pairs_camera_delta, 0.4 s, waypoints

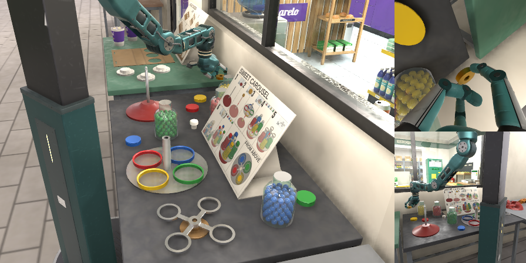R 97 -251 1699, 44 46 77, 55 -81 18, 45, tips 0 29 107, 27 16 156, -28 16 156. Base. Camera 706, 1 -87 -49

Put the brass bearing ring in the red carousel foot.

position x=+0 y=-76 z=-43 rotation rx=+0.1 ry=-0.1 rz=-0.1 grip=-15 thumb thumb_x=+0 thumb_y=+0 thumb_z=-1 index index_x=-13 index_y=-8 index_z=-4 middle middle_x=+14 middle_y=-8 middle_z=-4 | base forward=+0 left=+0 turn_left=+0.0
